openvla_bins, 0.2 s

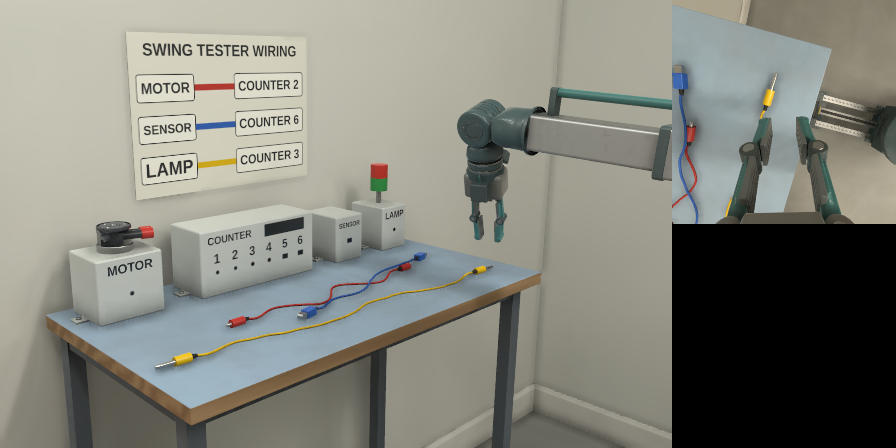R 298 15 1364, 16 86 49, 87 11 -47, 26. Base. Camera 426, 0 -97 -23

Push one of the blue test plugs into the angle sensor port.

129 137 128 129 133 129 70 128 128 128
